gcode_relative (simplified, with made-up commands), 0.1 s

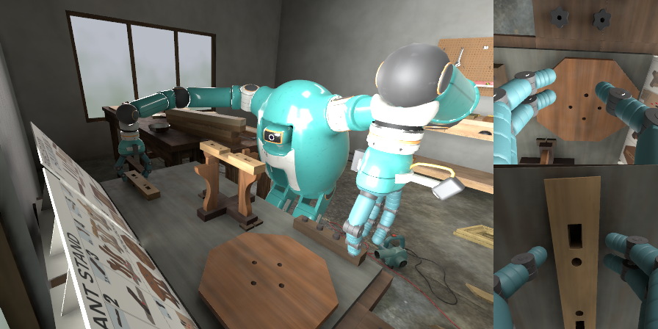R 608 -286 845, 0 -1 -100, -100 -3 0, 57, tips 0 -38 145, 12 37 146, -12 36 147. L 523 526 1015, 1 -1 -100, 100 0 1, 39, tips 0 28 145, 12 -28 147, -12 -28 146. Base. Camera 870 629 1248, -63 -69 -36, -75 66 5

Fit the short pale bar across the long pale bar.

T1 G91 G1 X-0.2 Y0.0 Z-0.6 A0.0 B0.0 C0.0 S56.9
T2 G91 G1 X0.0 Y0.0 Z0.0 A0.0 B0.0 C0.0 S38.7
